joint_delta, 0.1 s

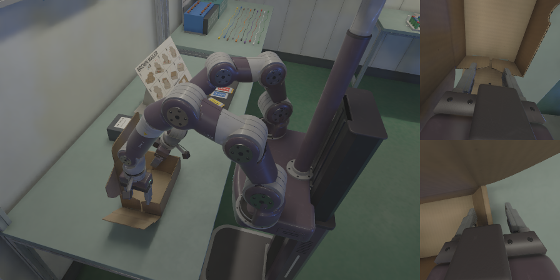R joints -24 21 55 81 -86 15 105, 486 -64 829, 44 -9 -89, 2 -99 10, 65. L joints -4 28 30 91 -1 30 -87, 458 165 866, 1 1 -100, -100 2 -1, 60. Torso joints 688. Base. Camera 129 670 1679, 14 -72 -68, -97 -24 6

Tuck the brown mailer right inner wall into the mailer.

R493417632443357519640498 L500510487512499489500500 T497 B500500500
